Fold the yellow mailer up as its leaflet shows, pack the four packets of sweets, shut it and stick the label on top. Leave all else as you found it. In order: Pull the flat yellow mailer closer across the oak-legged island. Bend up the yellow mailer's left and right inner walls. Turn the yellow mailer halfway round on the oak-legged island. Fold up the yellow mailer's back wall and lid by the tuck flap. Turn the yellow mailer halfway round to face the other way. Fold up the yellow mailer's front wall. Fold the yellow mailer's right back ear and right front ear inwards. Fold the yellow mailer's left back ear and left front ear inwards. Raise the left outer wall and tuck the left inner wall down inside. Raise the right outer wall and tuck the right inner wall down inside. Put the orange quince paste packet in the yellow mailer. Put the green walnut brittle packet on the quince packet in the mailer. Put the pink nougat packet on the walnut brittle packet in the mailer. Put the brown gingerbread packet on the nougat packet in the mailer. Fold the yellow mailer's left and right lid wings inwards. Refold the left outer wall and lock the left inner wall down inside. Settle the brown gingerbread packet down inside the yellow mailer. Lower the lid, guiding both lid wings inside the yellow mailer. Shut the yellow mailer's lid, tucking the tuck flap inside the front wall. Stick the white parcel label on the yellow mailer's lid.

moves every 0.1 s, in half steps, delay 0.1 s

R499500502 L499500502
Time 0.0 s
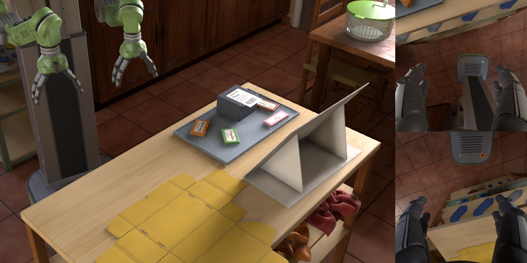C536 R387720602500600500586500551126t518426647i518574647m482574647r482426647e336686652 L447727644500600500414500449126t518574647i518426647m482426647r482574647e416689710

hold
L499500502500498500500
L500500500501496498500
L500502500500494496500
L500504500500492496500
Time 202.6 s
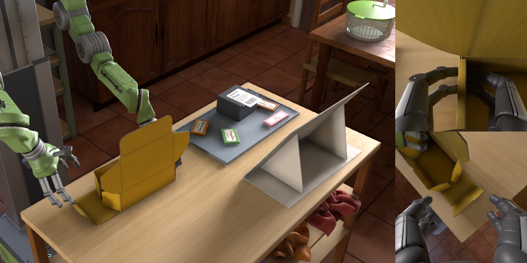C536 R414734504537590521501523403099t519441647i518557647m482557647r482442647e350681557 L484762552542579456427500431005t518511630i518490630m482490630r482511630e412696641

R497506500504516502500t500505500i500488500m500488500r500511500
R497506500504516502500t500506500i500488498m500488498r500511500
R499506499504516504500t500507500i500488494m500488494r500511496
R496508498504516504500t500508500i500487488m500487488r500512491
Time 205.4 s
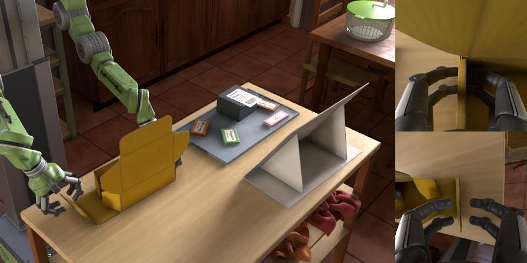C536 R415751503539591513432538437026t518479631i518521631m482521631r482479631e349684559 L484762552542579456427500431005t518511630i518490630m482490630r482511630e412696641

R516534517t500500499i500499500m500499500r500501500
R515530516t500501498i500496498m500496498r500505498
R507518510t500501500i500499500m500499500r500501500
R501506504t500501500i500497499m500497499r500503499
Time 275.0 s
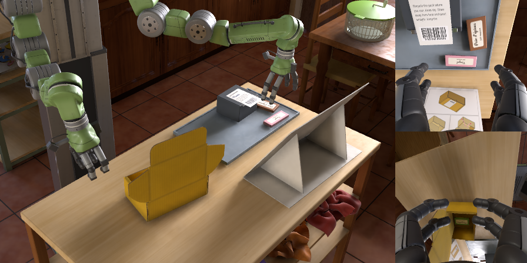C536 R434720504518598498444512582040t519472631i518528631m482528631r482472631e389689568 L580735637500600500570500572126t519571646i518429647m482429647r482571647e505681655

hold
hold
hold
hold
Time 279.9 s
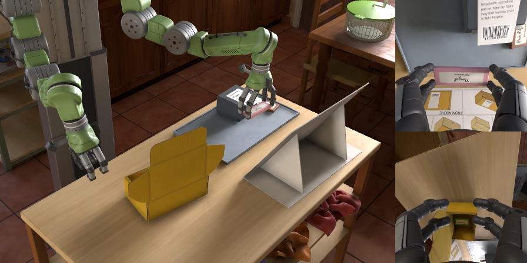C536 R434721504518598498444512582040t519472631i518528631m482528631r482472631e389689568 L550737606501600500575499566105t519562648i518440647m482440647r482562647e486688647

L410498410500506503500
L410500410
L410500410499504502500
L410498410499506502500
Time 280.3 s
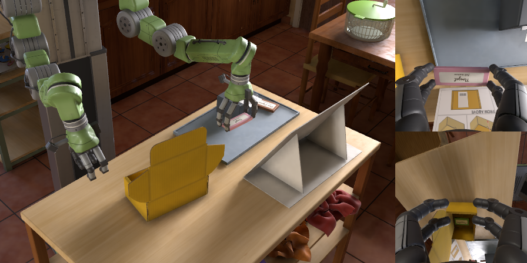C536 R434721504518598498444512582040t519472631i518528631m482528631r482472631e389689568 L533737589501600501576499564105t519562648i518440647m482440647r482562647e477688641

L411498411499506502500
L412496409499504502500t500494501m500514502r500481502
L415496409499504502500
L418494408499504502500
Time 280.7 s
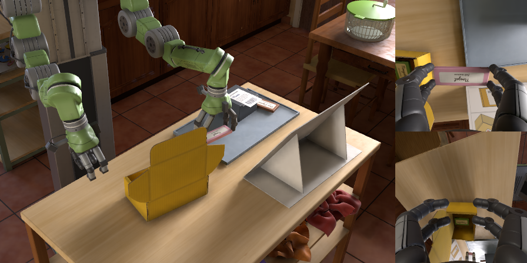C536 R434721504518598498444512582040t519472631i518528631m482528631r482472631e389689568 L515736569501600501579499562105t519562648i518440647m482440647r482561647e472685632

L419492406497504500500
L420492405497504500500
L422492406
L422492406499504502500
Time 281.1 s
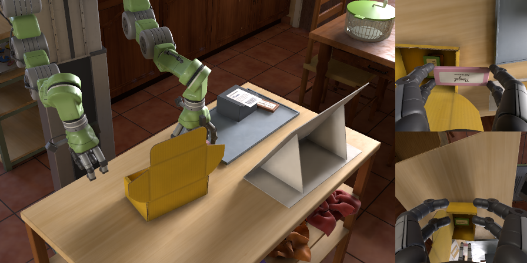C536 R434721504518598498444512582040t519472631i518528631m482528631r482472631e389689568 L496735546500600501580499559105t519562648i518440647m482440647r482561647e468680619

L425502408497504500500
L442538430
L464572458497502500500
L484572481
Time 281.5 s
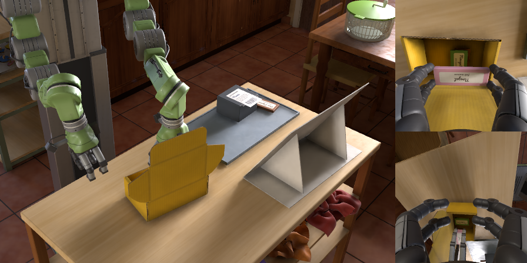C536 R433721504518598498444512582040t519472631i518528631m482528631r482472631e389689568 L485745532500600502582499558105t519562648i518440647m482440647r482561647e464677607

L497556498
L502546504
L502542504
L500530503
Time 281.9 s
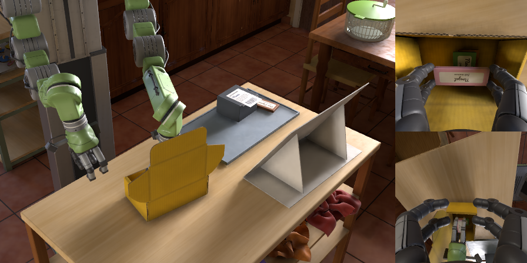C536 R434721504518598498444512582040t519472631i518528631m482528631r482472631e389689568 L484754532500600501582500558105t519562648i518440647m482440647r482561647e464681606

L502520504
L500516503
L499514504
L499508504
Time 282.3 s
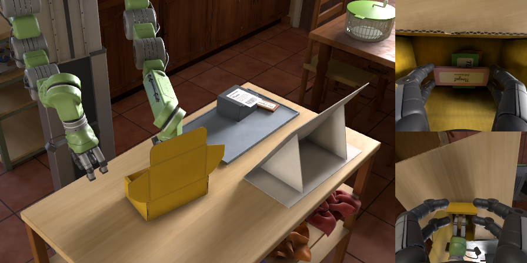C536 R433721504518598498444512582040t519472631i518528631m482528631r482472631e389689568 L485758532500600500582500558105t519562648i518440647m482440647r482561647e464683606

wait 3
Lt500496501i500510502m500511502r500485502
Lt500499500i500503501m500504501r500495501
Lt500501500i500499500m500499500r500501500
Lt500501500i500499500m500499500
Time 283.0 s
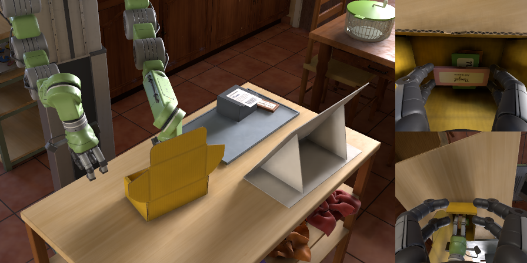C536 R433721504518598498444512582040t519472631i518528631m482528631r482472631e389689568 L485758532500600500582500558107t519562648i518440647m482440648r482562647e464683606

Lt500502500i500498500m500498500r500502500
Lt500502500i500498500m500498500r500502500
Lt500505500i500495500m500495500r500505500
Li500495500m500495500r500504500
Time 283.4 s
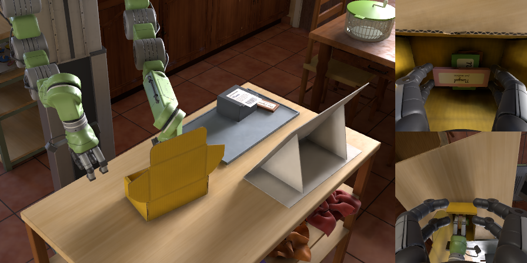C536 R433721504518598498444512582040t519472631i518528631m482528631r482472631e389689568 L485759532500600500582500558114t519566648i518436647m482436647r482566647e464683606

Lt500503499
Li500498499m500498499
L500490503t500500499
L499446504e499496504
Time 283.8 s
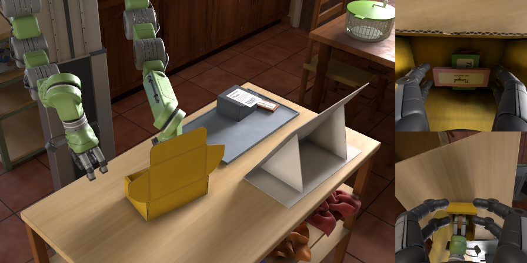C536 R433721504518598498444512582040t519472631i518528631m482528631r482472631e389689568 L485758532500600500582500558120t519569647i518432647m482432647r482568647e464683606

L499398509t500496500i500502500m500502500r500497500e499482509
L505380521500502500500t500495500i500505500m500505500r500495500
L518392537500506500500t500495500i500505500m500505500
L547436565502514501500i500505500m500505500r500496500
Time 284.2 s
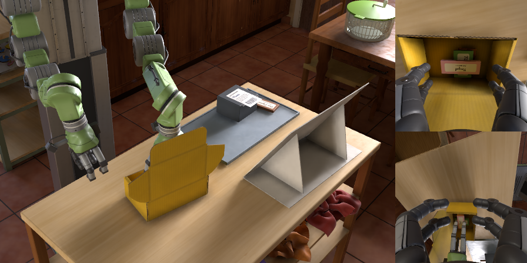C536 R433721504518598498444512582040t519472631i518528631m482528631r482472631e389689569 L486736536501600499583500556111t519564647i518436647m482436647r482564647e464679611

L572474585502520501500t500498500r500497500
L586498597502520501500t500501500i500501500m500501500r500499500
L588502598503520500500t500498501i500507501m500507501r500493501
L586502600503522500500t500499500i500501500m500501500r500499500
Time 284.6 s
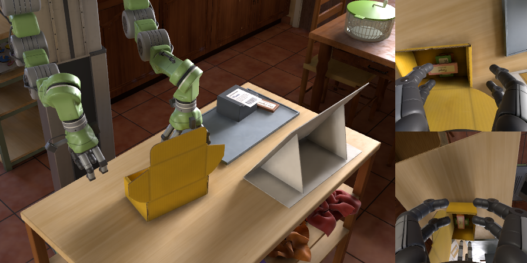C536 R434721504518598498444512582040t519472631i518528631m482528631r482472631e389689568 L503733554500600499590500544107t519563647i518440647m482440647r482561647e469684624

L584502600503524500500t500497501i500504501m500504501r500496501
L580502602503524500500t500500499i500497499m500497499r500503499
L577502606503526500500
R499498502 L572500609502530501500
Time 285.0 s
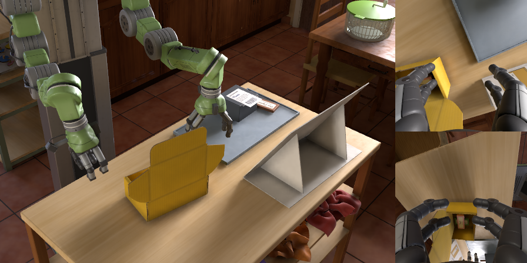C536 R434721504518598498444512582040t519472631i518528631m482528631r482472631e389689569 L518734573500600500596500529103t519561647i518441647m482441647r482559647e473688636

L568500612500532500500r500501500
L566500612501532498500e516526543
L566500612503530500500
L564498611503530500500
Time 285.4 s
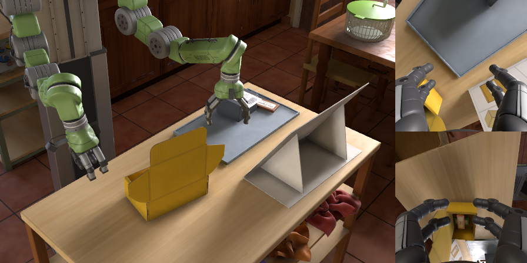C536 R434721504518598498444512582040t519472631i518528631m482528631r482472631e389689568 L535734599500600499600500504106t519561646i518439646m482439646r482561647e477692646

L564496611501532498500e521502537
L564500611501532498500e523502533
L564500611501532498500e527500531
L564500611501530498500e533498530
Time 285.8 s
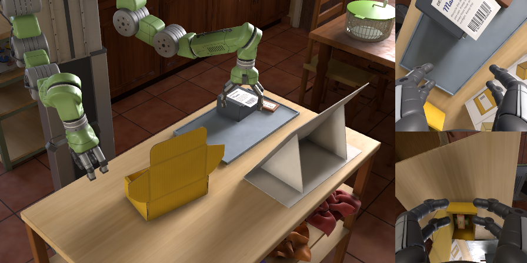C536 R434721504518598498444512582040t519472631i518528631m482528631r482472631e389689568 L549734623500600499598500480106t519561646i518439646m482439646r482561647e481693654

L565498609501530498500
L565498609501532498500
L565498609501532498500
L564498611501532498500
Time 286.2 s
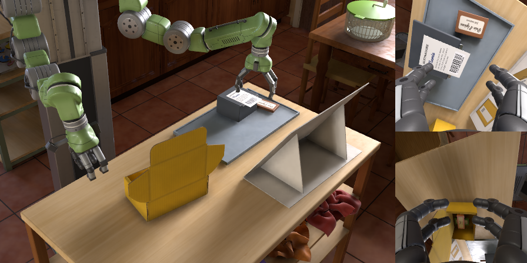C536 R434720504518598498444512582040t519472631i518528631m482528631r482472631e389689568 L562734643500600499592500460106t519561646i518439646m482439646r482561647e491692661

L558496602501528498500
L536496564502518497500
L511496522
hold
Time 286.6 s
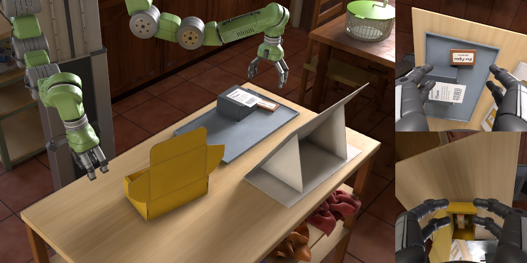C536 R434720504518598498444512582040t519472631i518528631m482528631r482472631e389689568 L572734661500600499583500445106t519561646i518439646m482439646r482561647e497692666

hold
L497498498
hold
L499500502
